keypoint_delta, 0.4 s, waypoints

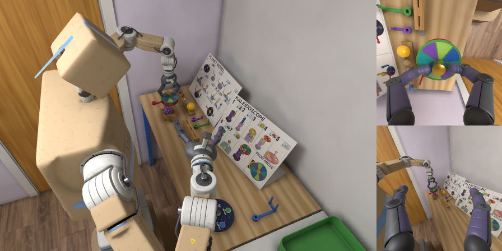R 46 566 574, -2 7 100, 98 21 0, 126, tips 0 -74 146, 0 74 147. L -90 900 1163, 0 100 0, -87 0 -49, 33, tips 0 25 130, 0 -25 131. Base. Camera 1098, 1 70 71, 100 -2 0

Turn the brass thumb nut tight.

R500500500500500500500500500 L500499499503501498499500505t500501500i500500500 B500500500
